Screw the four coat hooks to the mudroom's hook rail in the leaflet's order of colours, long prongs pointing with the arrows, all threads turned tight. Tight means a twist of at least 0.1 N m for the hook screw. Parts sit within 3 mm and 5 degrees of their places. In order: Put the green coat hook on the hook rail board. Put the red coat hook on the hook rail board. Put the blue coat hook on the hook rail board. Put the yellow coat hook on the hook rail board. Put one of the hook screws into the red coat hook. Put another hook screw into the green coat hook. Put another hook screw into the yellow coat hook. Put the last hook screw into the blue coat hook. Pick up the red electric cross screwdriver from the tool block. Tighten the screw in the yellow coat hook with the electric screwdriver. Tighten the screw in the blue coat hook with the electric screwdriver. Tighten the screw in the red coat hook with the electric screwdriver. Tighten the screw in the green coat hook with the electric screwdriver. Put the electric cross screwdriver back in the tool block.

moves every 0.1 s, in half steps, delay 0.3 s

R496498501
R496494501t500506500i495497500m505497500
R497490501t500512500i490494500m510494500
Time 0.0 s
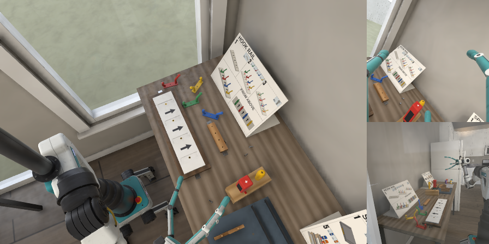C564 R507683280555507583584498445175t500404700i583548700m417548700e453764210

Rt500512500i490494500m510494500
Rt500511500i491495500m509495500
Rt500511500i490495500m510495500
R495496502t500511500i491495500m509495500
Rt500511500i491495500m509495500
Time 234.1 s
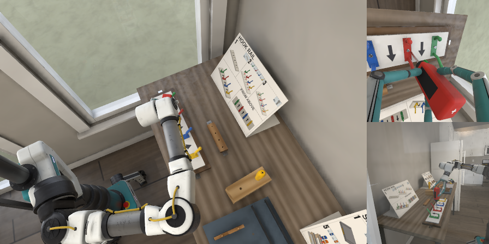C564 R465748393511583554513445582039t500479698i522515698m474516699e485685268

R446500602503546499500
R458510574503536499500
R474516544503522499500
R489510517
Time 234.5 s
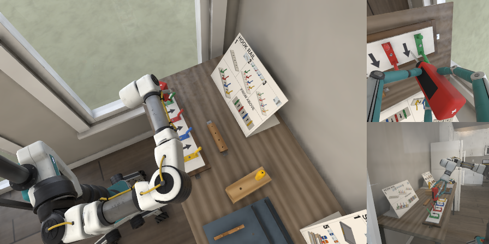C564 R458745408523584549532446578039t500479698i521515698m474516699e479676289

hold
hold
hold
hold
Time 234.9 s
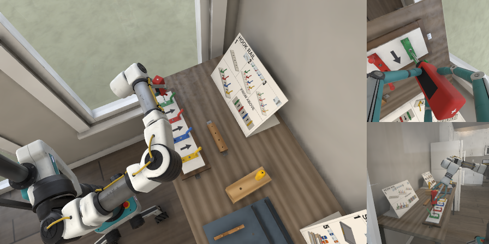C564 R455747416530584546542445572039t500479698i521515698m474516699e473674303

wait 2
R497502503
R497506503
R497508503i444480472
R497506501m560479470
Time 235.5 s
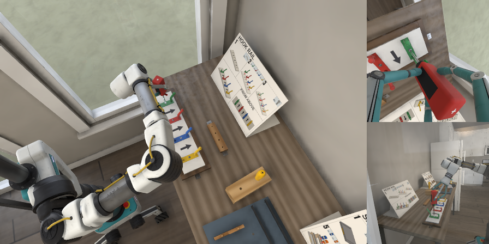C564 R455747416529583547542445572039t500479698i521515698m474516699e473674303

R496508501i443480471
R496508499
R496510499
R498510499i444480472
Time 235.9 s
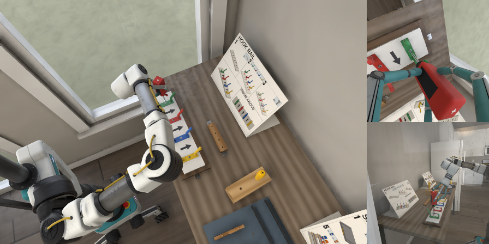C564 R455749416529583547542445572039t500479698i522515698m474516699e473675304

R497512501i444481472
R499514504
R498516506
R500516506
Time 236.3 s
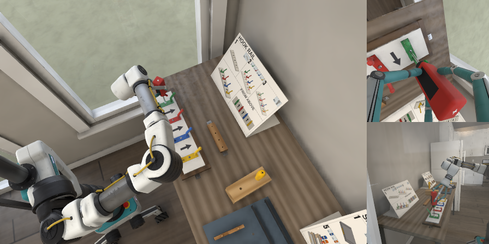C564 R455750416530583547542444572039t500480698i522516698m474517699e473676304

R500516506
hold
R501516504
hold
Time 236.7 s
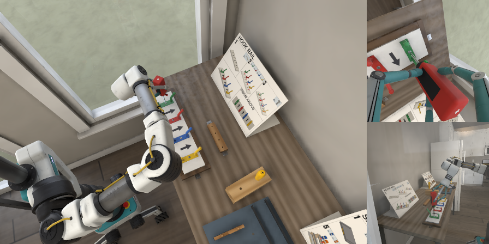C564 R454750417530583547541444572039t500481697i522517698m475519699e473676304

hold
hold
hold
R498516499
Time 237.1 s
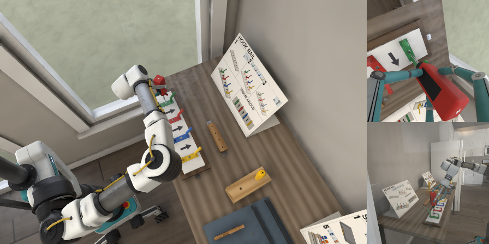C564 R455751417530583547541444572040t500482697i522517698m475520699e473676305

hold
hold
hold
hold
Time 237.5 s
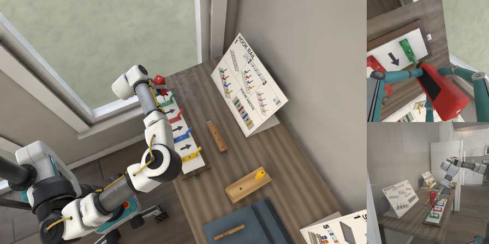C564 R455751417530583547541444572040t500482697i522517698m475520699e473676305

R499516502
hold
R498516499
R498516499
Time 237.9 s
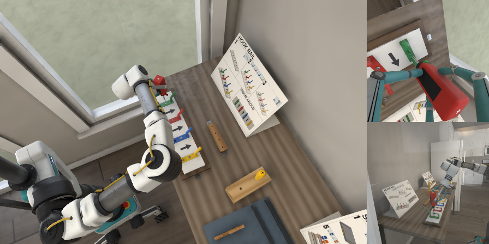C564 R455751417530583547541444572040t500482697i522517698m475520699e473677305

hold
hold
hold
R500516500
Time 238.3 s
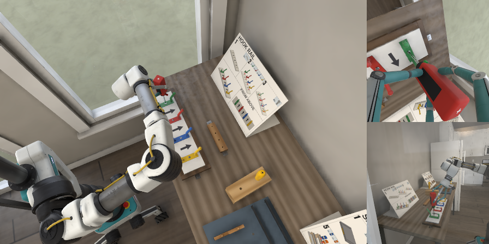C564 R455751417530583547541444572040t500482697i522517698m475520699e473677305

hold
hold
hold
hold
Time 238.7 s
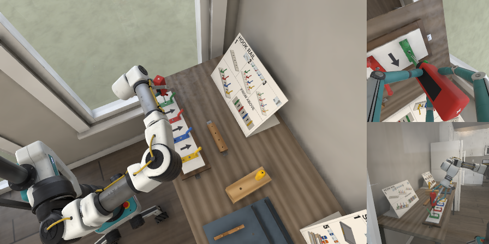C564 R455752418530583547541444572040t500482697i522517698m475520699e473677305

hold
Rt501517495i441482472m556471470
Rt501517495i440483472m556468468
Rt501517495m556466467
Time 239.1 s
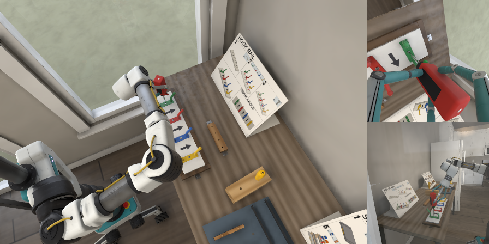C564 R455752417529583548541444572040t500482697i525515698m478524699e473677305

R497510501
R498506499499502497500
R498500499499496497500t501518494
R501498498499488497500
R503496497499480497500
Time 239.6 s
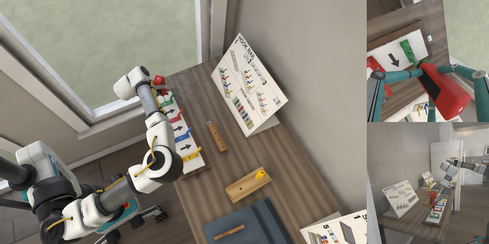C564 R455752417528583548541445573040t500482697i525515698m478524699e473678304

R504496495501474498500
R504496495501470498500
R503496497501470498500t501519494i439482470m557470468
R504496499501472498500t501520494i440481470m556473470
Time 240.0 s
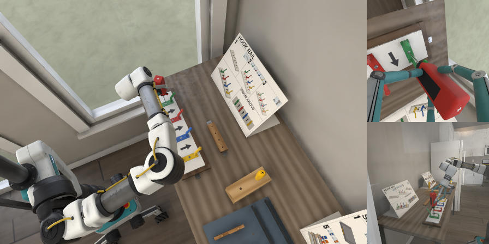C564 R455752417523584550533445577039t500481697i524515698m477520699e475679301

R502498501503478499500
R500498500502482501500t501520494i443480471m559476470
R497498501
R497496501t501520494m560478470
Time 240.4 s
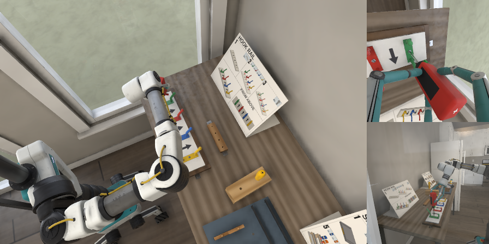C564 R455751417515584553520445581039t500480698i521516698m474516699e478682297

hold
hold
R496494501
R496492501
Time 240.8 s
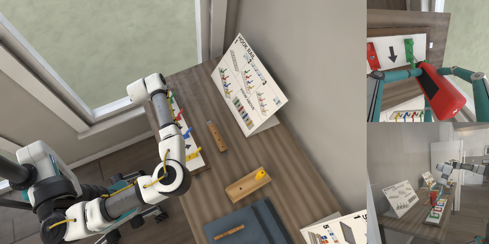C564 R456751417511584554514445582039t500480698i521516698m473516699e479684295

R495490502
R497488503
R497492501
Rt501520494m560479469
Rt501520494
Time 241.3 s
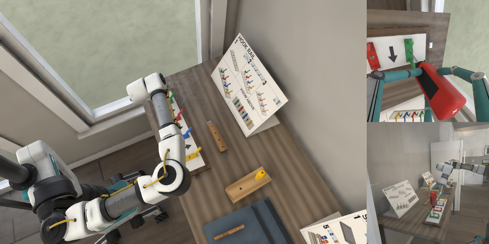C564 R455750417511584554514445582039t500480698i521516698m473515699e479683295

Ri444480471
hold
R496488499
R497464497t501520494
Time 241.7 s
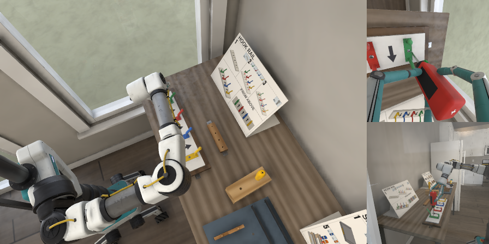C564 R455750417511583554514445582039t500480698i521516698m473515699e479683295

R503436491501502498500t501520494i443480471
R519416471498506499500
R537414445498512499500
R554432422497518501500e511466421
R565456402497522501500i444480471e515476405
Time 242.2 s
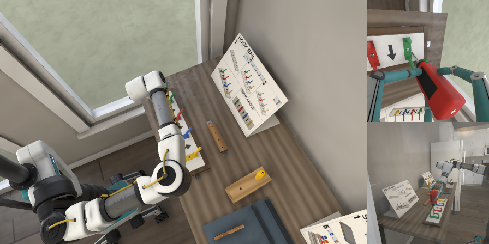C564 R456743416511583554514445582039t500479698i521515698m474515699e479679292

R574474395497524501500e514488401
R575482393498524499500i443480471e513494394
R575484393498524499500e508498395
R573486392496524499500
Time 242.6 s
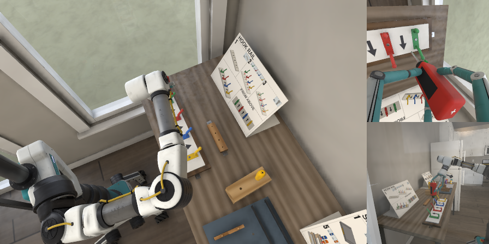C564 R465733404516584552522446581039t500479698i521515698m474515699e480675281

R575486393496524501500
R575486393497524501500
R575486393498526499500i444480471
R575484391498526499500e487508406
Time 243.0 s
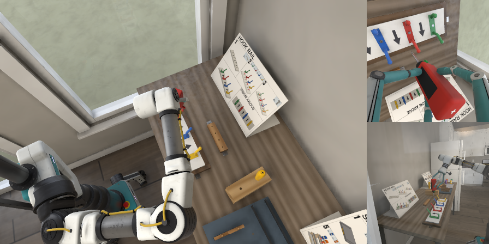C564 R479731384523584548534446577039t500479698i521515698m474515699e482674263

R575484393498524499500i443480471m560480470e483508407
R575484393498524499500
R575486393498524499500
R575486393498526499500i444480471
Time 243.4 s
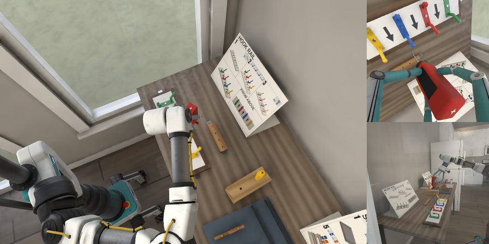C564 R494729365530585543545447572039t500479698i521515698m474515699e481676245

R575484393498526499500
R575484393498524499500i443480471
R576484394498524499500e472514435
R576484394498524499500
